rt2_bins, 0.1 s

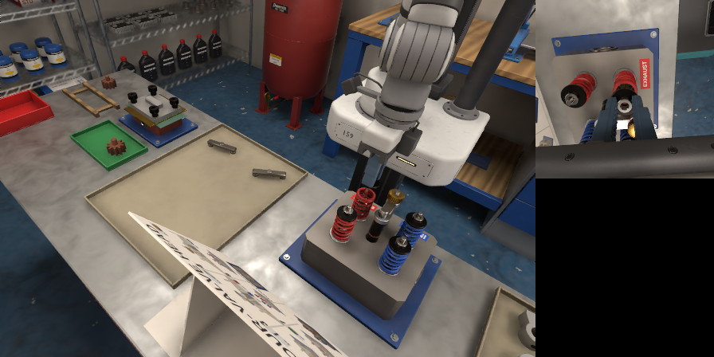R 376 100 190, 0 1 -100, -100 1 0, 17. Base. Camera 841 207 570, -59 -44 -68, -64 77 6

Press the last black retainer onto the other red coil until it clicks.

0 128 128 125 128 128 128 255 128 128 128
